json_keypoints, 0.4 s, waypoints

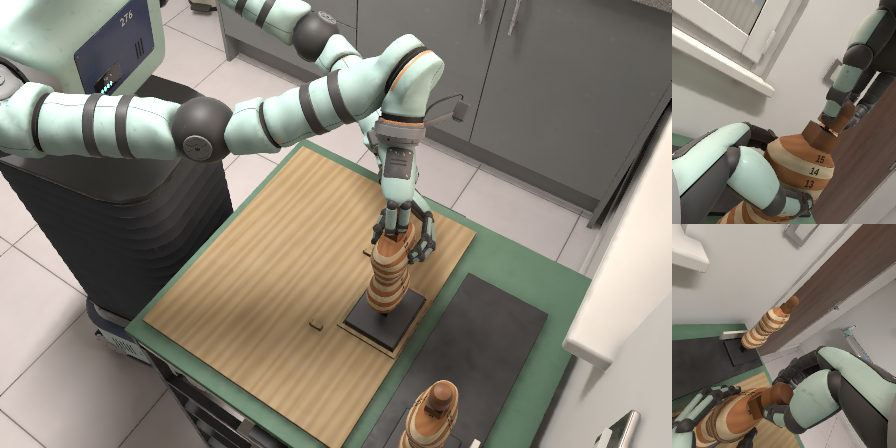R 646 -112 305, 0 0 -100, 23 -97 0, 18, tips 12 23 104, 20 54 105, 5 53 105. L 648 -106 223, -10 -97 -21, -99 10 0, 47, tips 14 -9 104, 21 -68 105, 6 -70 105. Base. Camera 765 -590 983, -23 52 -82, 92 40 -1
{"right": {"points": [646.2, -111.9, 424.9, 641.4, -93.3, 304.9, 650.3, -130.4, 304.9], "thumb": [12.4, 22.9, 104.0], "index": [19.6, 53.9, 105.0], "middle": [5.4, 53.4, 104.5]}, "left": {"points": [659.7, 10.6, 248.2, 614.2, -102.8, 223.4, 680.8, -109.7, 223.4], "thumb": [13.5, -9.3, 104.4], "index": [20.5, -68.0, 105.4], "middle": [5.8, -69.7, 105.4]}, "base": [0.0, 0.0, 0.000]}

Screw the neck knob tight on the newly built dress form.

{"right": {"points": [646.1, -112.8, 425.4, 632.6, -95.6, 305.4, 658.7, -130.1, 305.3], "thumb": [12.2, 20.3, 104.3], "index": [19.8, 57.4, 105.2], "middle": [4.7, 57.1, 104.7]}, "left": {"points": [659.8, 10.8, 246.7, 621.9, -103.2, 221.6, 673.6, -108.6, 221.5], "thumb": [11.5, -28.2, 101.4], "index": [19.3, -59.5, 104.4], "middle": [5.7, -60.1, 103.5]}}
